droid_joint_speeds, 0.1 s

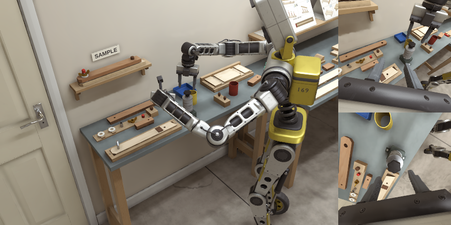R joints 76 10 -63 76 -111 104 146, 507 -13 1054, 6 8 -100, -100 -6 -6, 66. L joints 53 44 -30 81 -76 79 -59, 546 196 1108, 23 -81 -53, -97 -21 -10, 48. Torso joints 480. Base. Camera -15 1486 2030, 32 -75 -59, -94 -35 -6

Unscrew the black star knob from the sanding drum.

[-0.02, -0.09, -0.06, -0.24, -0.04, 0.10, 0.37, 0.40, 0.18, -0.47, -0.32, -0.45, -0.19, 0.03, -0.12, 0.56, 0.000, 0.000, 0.000, 0.00]
